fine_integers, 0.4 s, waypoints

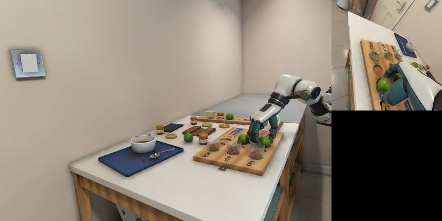R 454 -296 38, 0 0 -100, 91 -42 0, 35, tips 15 21 124, 24 71 125, 6 70 125, -10 43 56, -22 42 51. Base. Camera 1140 135 316, -52 -83 -18, -84 54 -7
45357,-29577,3770,26442,16916,-25,3460,1525,2108,12406,2414,7109,12481,576,7027,12523,-1011,4320,5572,-2202,4177,5088,0,0,0

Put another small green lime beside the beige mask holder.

45358,-29581,3760,26440,16913,-29,4749,1504,1361,12437,2423,7900,12496,578,8012,12547,-1042,4262,5585,-2203,4177,5188,26,1,-1
